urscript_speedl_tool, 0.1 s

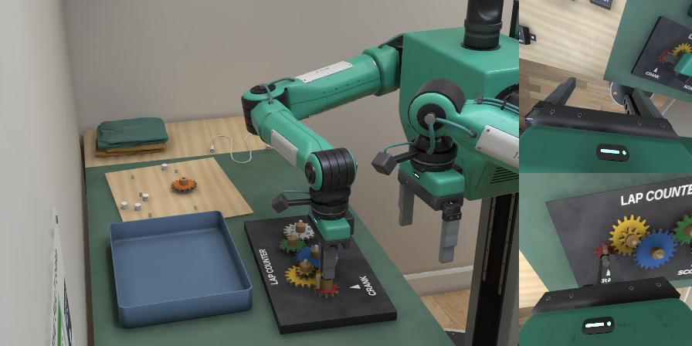R 118 760 1206, -1 100 0, -22 0 98, 15. L 249 573 1003, 0 100 0, -33 0 95, 110. Base. Camera 1630, -1 42 91, 100 1 0

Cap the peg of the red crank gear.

speedl(in_tool([0.000, 0.000, 0.000, 0.00, 0.00, 0.00]), a=5) # right
rq_move(191) # right
speedl(in_tool([0.000, 0.000, 0.000, 0.00, 0.00, 0.00]), a=5) # left
rq_move(0) # left
set_base([0.000, 0.000, 0.00])
